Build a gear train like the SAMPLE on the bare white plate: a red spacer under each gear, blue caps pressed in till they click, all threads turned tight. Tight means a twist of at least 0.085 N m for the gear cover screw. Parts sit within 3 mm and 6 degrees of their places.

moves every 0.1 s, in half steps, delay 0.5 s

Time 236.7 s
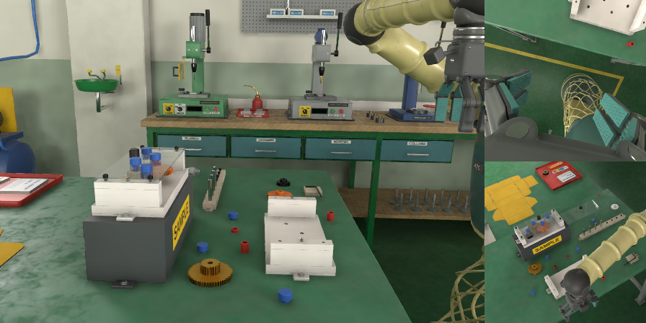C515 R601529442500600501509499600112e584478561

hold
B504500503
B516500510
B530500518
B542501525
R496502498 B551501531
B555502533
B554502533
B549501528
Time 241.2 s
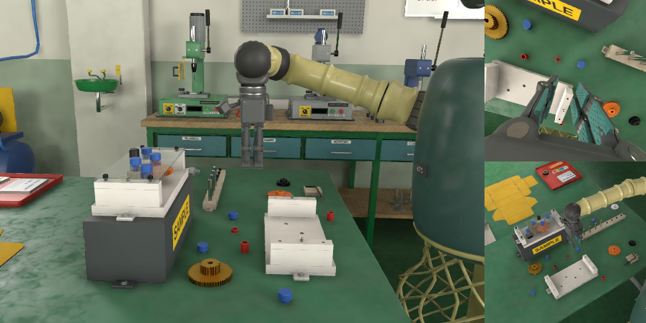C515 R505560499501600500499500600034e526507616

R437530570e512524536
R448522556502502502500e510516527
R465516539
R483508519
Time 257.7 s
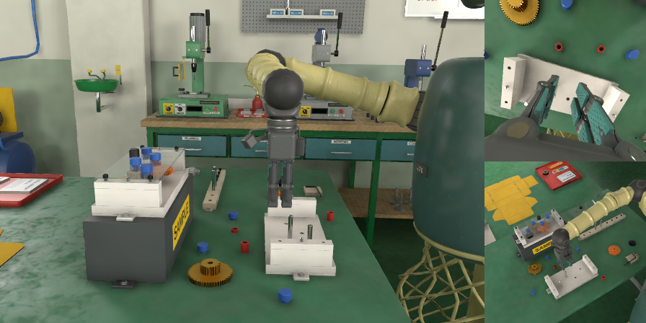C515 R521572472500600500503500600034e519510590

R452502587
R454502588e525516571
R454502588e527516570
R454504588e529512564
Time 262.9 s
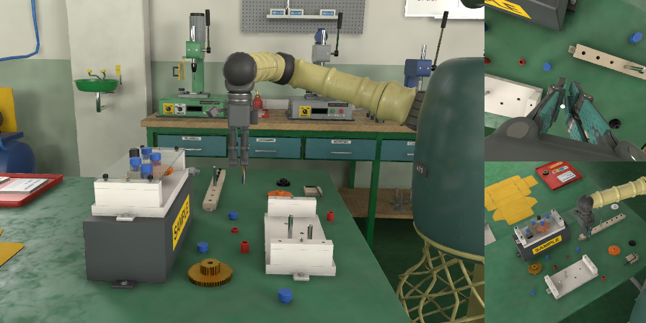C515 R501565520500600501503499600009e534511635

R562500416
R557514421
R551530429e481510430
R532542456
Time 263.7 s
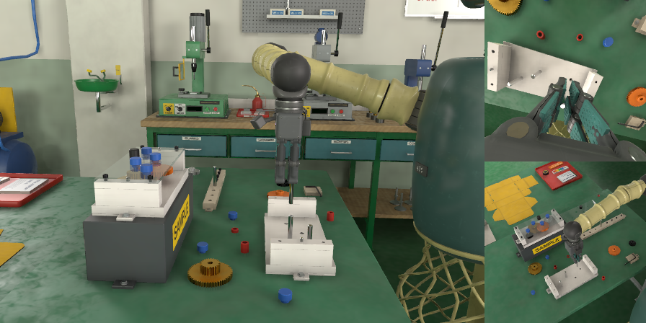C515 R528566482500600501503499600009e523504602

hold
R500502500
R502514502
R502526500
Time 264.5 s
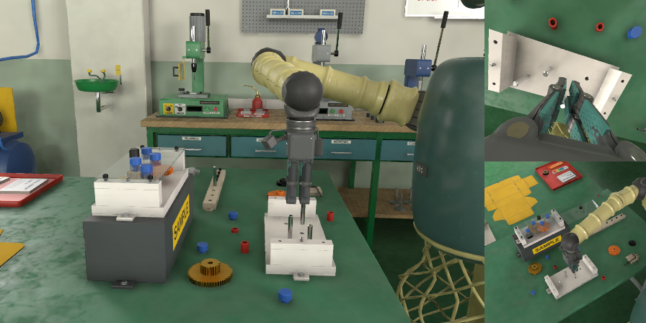C515 R532575476500600500503500600009e520509595

R500520500
R500520500
hold
R500502500
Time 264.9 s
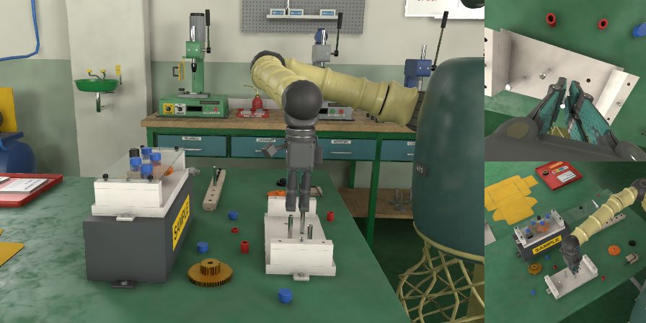C515 R533580476500600500503500600009e520511595

hold
hold
R500502500500500500515
hold
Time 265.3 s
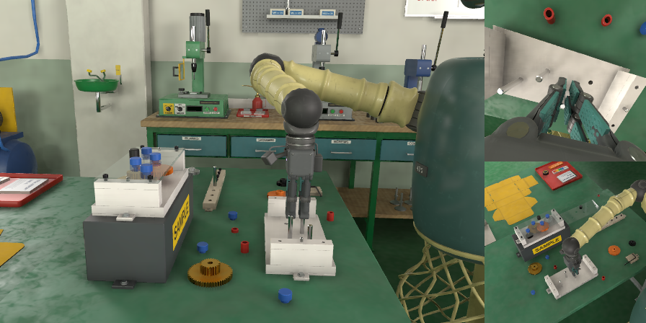C515 R533584476500600500503500600009e519513595

hold
hold
hold
hold
hold
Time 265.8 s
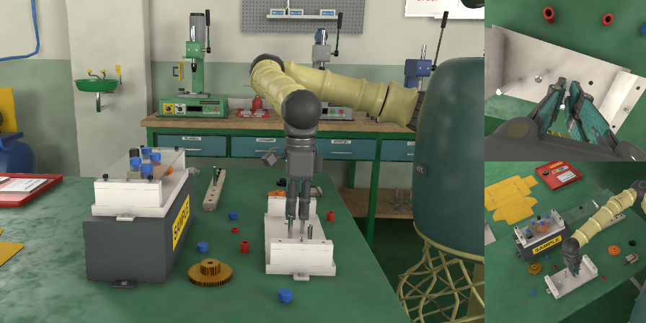C515 R533585476500600500503500600015e519513595

R500478500
R497454505500500500510
R487440522e510478527
R474442543
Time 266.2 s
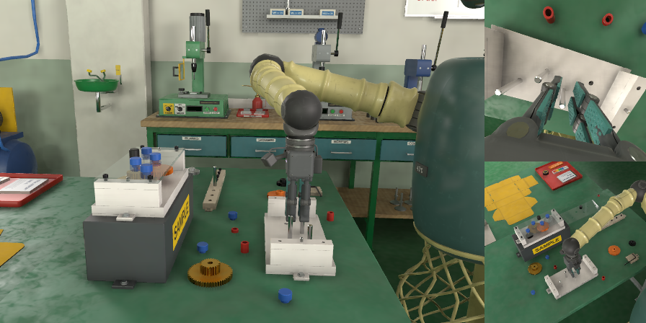C515 R533585476500600500503500600024e519513595

R456462566
R449484581
R446498586
R445502588e525518581
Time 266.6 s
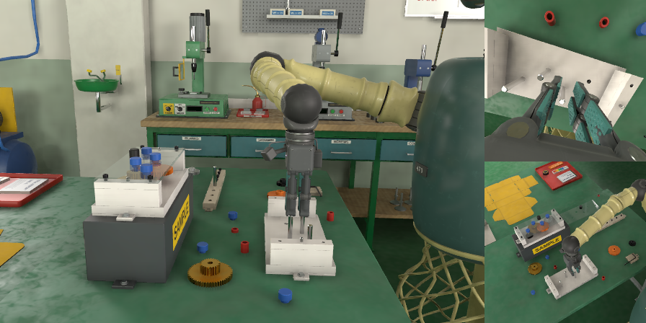C515 R532580477500600500503500600024e520510596

R445502588e526520578
R445502588e528516574
R443502588e531512571
R443504588e532514567
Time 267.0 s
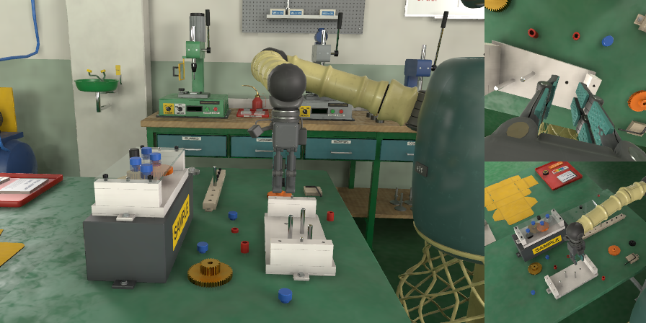C515 R524571490500600500503500600034e524508610

R445502588e533512563
R445502588e532514558
R446502586e531512552
R446504586502500500500e530514548
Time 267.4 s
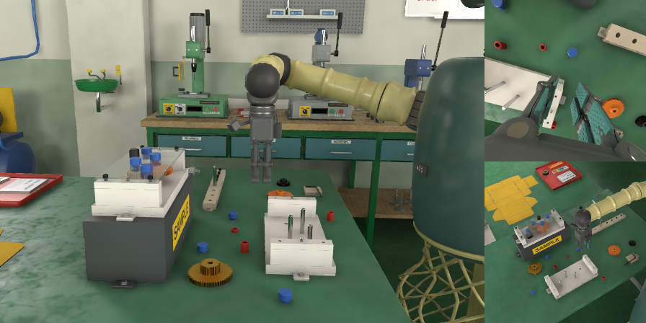C515 R510572512501600500503500600034e532513633

R445502588e531514546
R446502586e530510542
R446502584e527512537
R449502581
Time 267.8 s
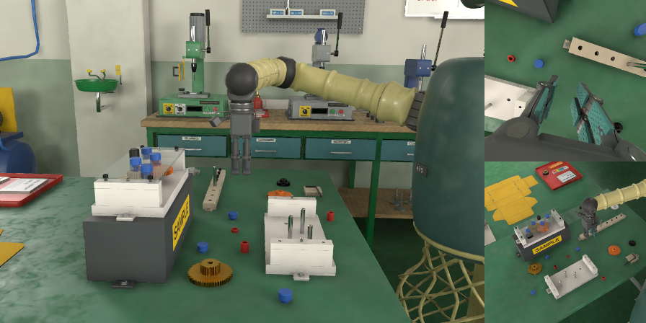C515 R499572529501600500503500600034e537516643

R459502565
R471502545
R485500523
hold
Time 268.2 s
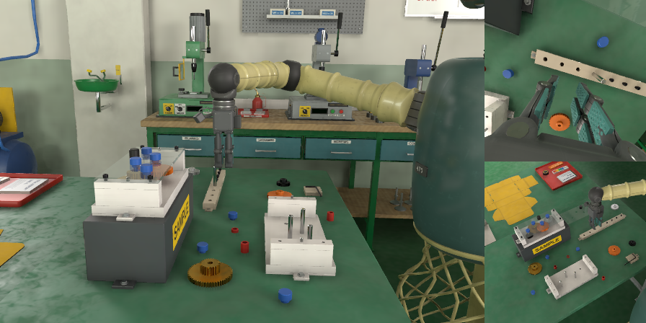C515 R486573549501600500503500600034e544519654

hold
hold
hold
hold
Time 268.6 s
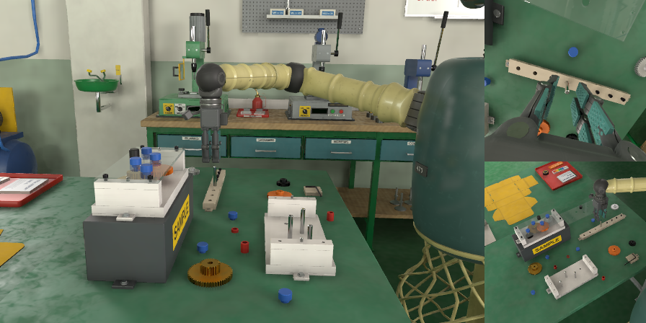C515 R477573564501600500503500600034e549521660

hold
hold
R500512498
R500528498500500500492
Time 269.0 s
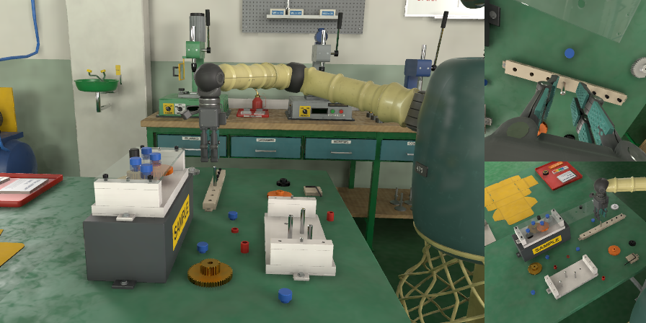C515 R476573564501600500503500600034e549520660

R500534498
R502532498
R502530498
R502528498
R500518498
hold
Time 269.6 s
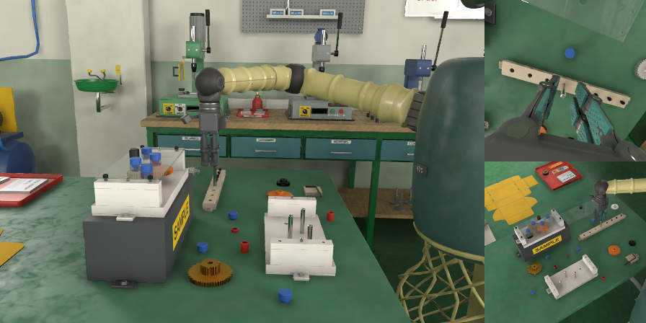C515 R476577564501600500503500600027e549522660

hold
R500498498500500500474
R500498500
hold
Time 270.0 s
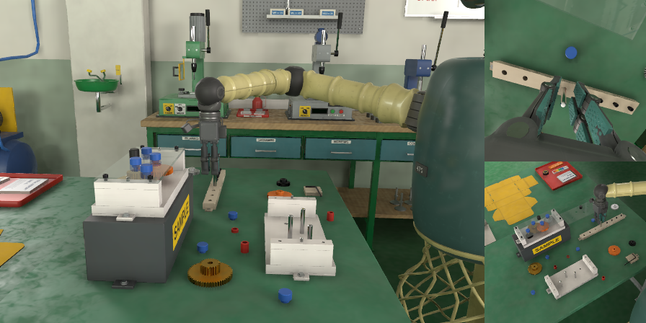C515 R477584564501600500503500600026e549524660

hold
hold
hold
R500480498e500498500
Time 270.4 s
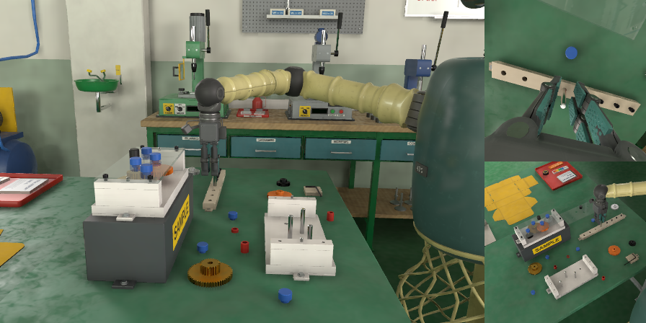C515 R476584564501600500503500600021e548524660

R503456497e500490498
R509440488
R516432473
R530444449
R543464430
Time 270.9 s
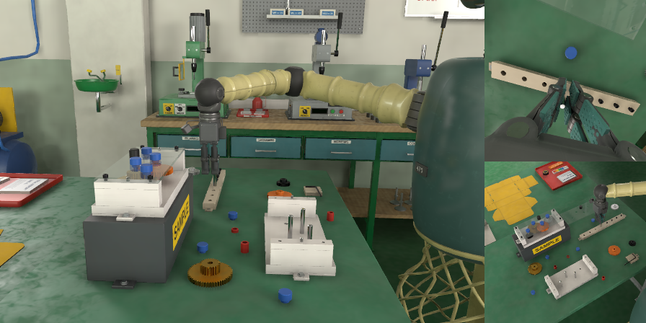C515 R476583564501600500503500600009e549524660

R549482419
R551492417500500500500e473490463
R554496416e472492461
R554496416e471490457
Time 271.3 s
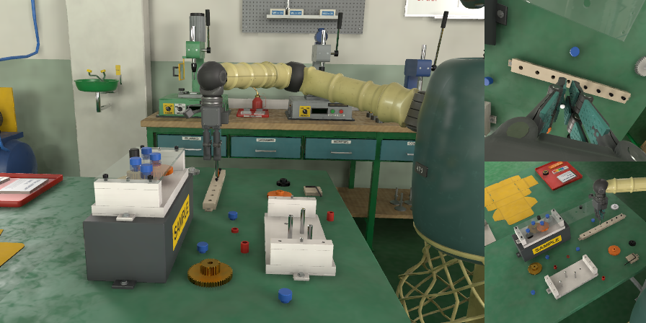C515 R479570560500600500503500600009e548520659

R554496416
R554496416
R552494415
R552494415
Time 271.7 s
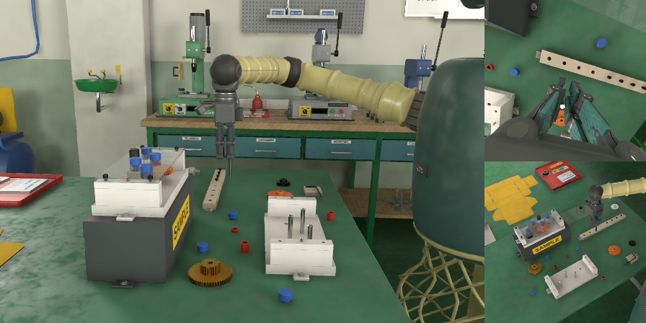C515 R490567543500600501503499600009e543515651

R554496416e470490440
R553496418
R553496418
R551498417
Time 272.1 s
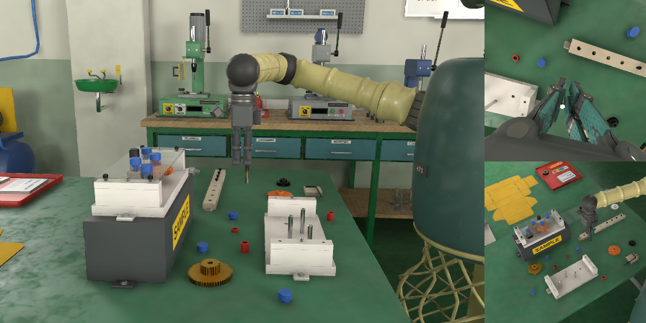C515 R502566524500600501503499600009e537512641

R548514425
R541532437
R525542461e481524465
R510542484
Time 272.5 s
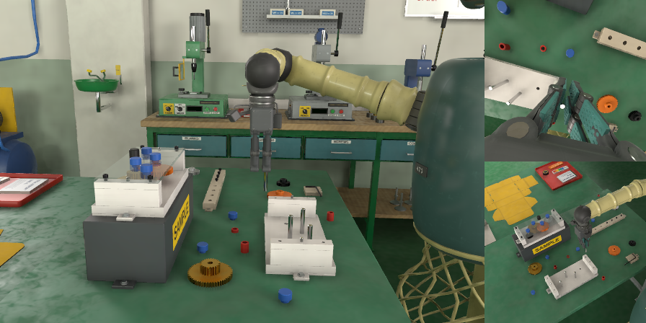C515 R516565503500600501503499600009e529507622

R503526497
hold
hold
hold
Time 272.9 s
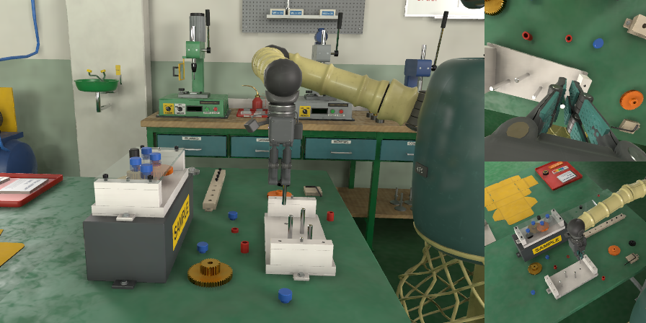C515 R524570490500600501503499600009e525506611

hold
hold
hold
R500500502
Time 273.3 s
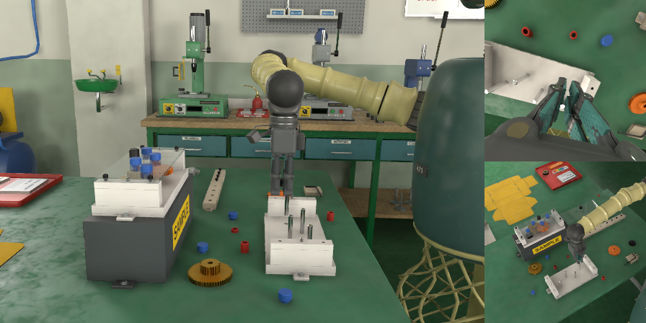C515 R525575489500600501503499600009e523510609

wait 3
R502514498
R502526498
R500526498
R502518498
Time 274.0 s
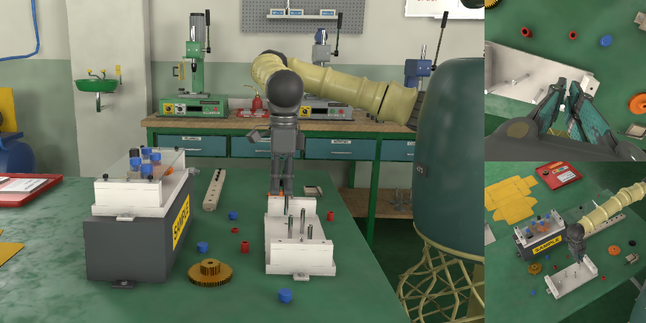C515 R524575490500600501503499600009e524510609

R502516500
R500518500
R500520500
R500520500
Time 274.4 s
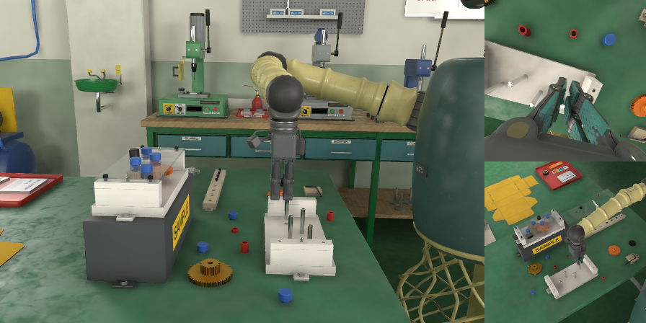C515 R524578490500600501503499600009e523511609

hold
R502502500
hold
hold
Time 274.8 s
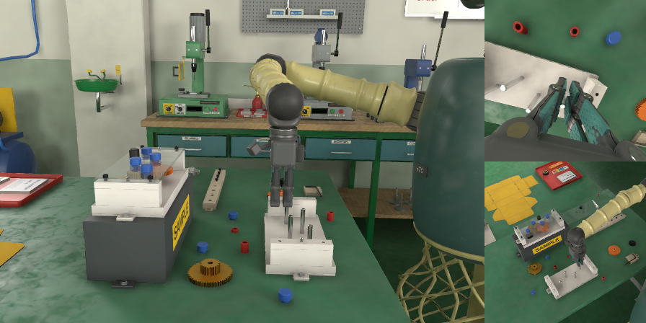C515 R525582490500600501503499600009e523513609

R500502498500500500515
hold
R500502500
hold
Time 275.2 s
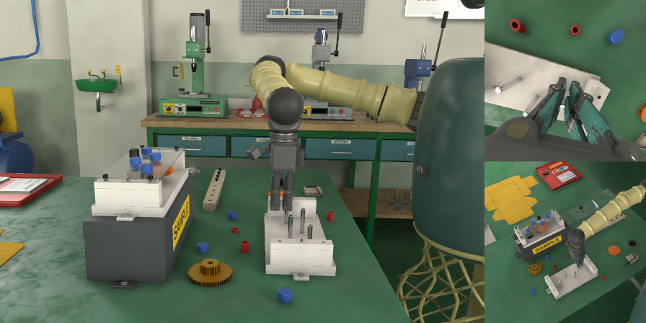C515 R525584490500600500503500600009e522514609

hold
hold
hold
R498478500
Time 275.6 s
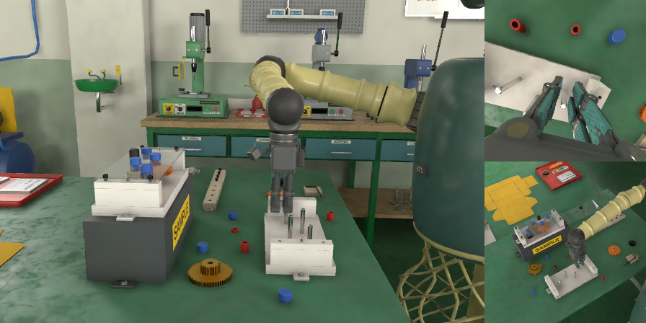C515 R525585489500600500503500600024e522514609

R494458499500502500516
R473456500500514500500
R449470501500530500500
R428504502500542500500e497508495
R418536502500550500500
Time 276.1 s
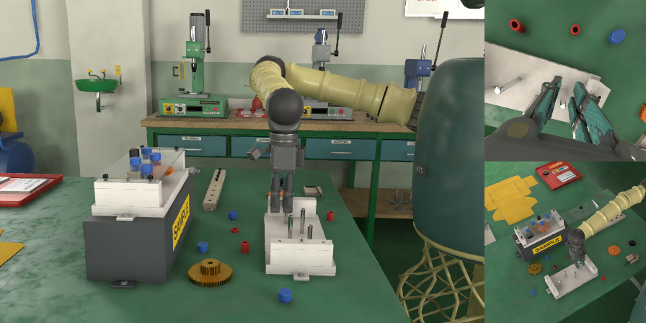C515 R525585490500600500503500600024e522514609

R414552501500552500500
R420552502502548500500
R436542502502538502500
R453530500500528502500
